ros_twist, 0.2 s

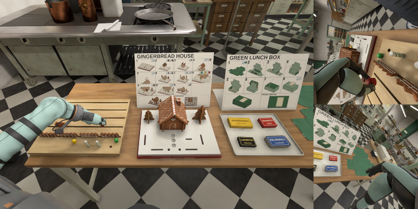R 395 -384 1277, -1 0 -100, 91 -42 -1, 81, tips 13 -10 103, 18 89 104, 3 90 105. L 375 422 949, 45 12 -88, -24 97 1, 6, tips 13 -26 105, 13 -51 105, 6 -38 53. Base. Camera 84 31 1487, 65 27 -71, 37 -93 -1

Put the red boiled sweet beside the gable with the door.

right_twist: {linear: {x: 0.000, y: 0.000, z: 0.000}, angular: {x: 0.00, y: 0.00, z: 0.00}}
right_gripper: {position: 0.081}
right_thumb: {thumb_x: 0.000, thumb_y: 0.000, thumb_z: 0.000}
right_index: {index_x: 0.000, index_y: 0.000, index_z: 0.000}
right_middle: {middle_x: 0.000, middle_y: 0.000, middle_z: 0.000}
left_twist: {linear: {x: 0.003, y: -0.235, z: 0.001}, angular: {x: 0.00, y: 0.00, z: 0.10}}
left_gripper: {position: 0.000}
left_thumb: {thumb_x: 0.000, thumb_y: 0.000, thumb_z: 0.000}
left_index: {index_x: 0.000, index_y: 0.000, index_z: 0.000}
left_middle: {middle_x: 0.000, middle_y: 0.000, middle_z: 0.000}
cmd_vel: {linear: {x: 0.000, y: 0.000}, angular: {z: 0.00}}
